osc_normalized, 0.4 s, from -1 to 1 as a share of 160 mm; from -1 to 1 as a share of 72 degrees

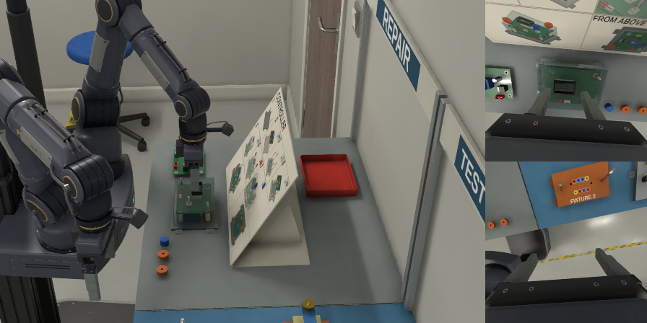R 251 -497 1066, 0 0 -100, 0 -100 0, 110. L 364 -2 947, 0 -1 -100, 11 -99 1, 58. Base. Camera 596 -1493 2002, -6 83 -55, 100 7 0

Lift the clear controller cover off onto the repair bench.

[0.000, 0.000, 0.000, 0.000, 0.000, 0.000, -1.00, 0.007, 0.013, -0.136, 0.000, 0.000, 0.000, -0.05, 0.000, 0.000, 0.000]
